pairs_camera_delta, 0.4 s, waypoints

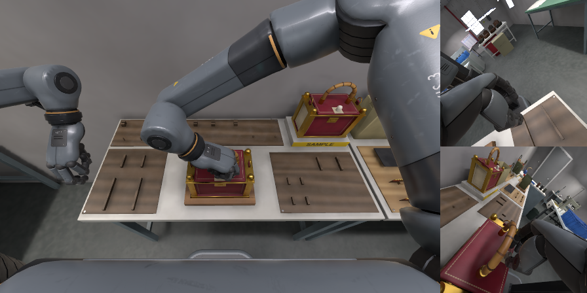R -1 68 508, 0 57 82, 100 6 -4, 20, tips 17 29 124, 25 64 124, 6 65 125, -13 40 66. L -370 60 486, -1 57 82, -1 -82 57, 32, tips 17 -23 123, 26 -71 125, 6 -71 125, -13 -41 66. Base. Head 0 55. Camera 1404, 0 -57 -82

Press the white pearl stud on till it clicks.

R: position x=-1 y=+5 z=+7 rotation rx=-0.5 ry=+0.3 rz=+0.4 grip=+3 thumb thumb_x=+0 thumb_y=-1 thumb_z=+0 index index_x=+0 index_y=+2 index_z=+0 middle middle_x=+0 middle_y=+1 middle_z=+0 ring ring_x=+0 ring_y=+0 ring_z=+0 | L: position x=+0 y=+0 z=+0 grip=-1 thumb thumb_x=+0 thumb_y=+0 thumb_z=+0 index index_x=+0 index_y=+0 index_z=+0 middle middle_x=+0 middle_y=+0 middle_z=+0 ring ring_x=+0 ring_y=+0 ring_z=+0 | head pan=+0.1 tilt=+0.0
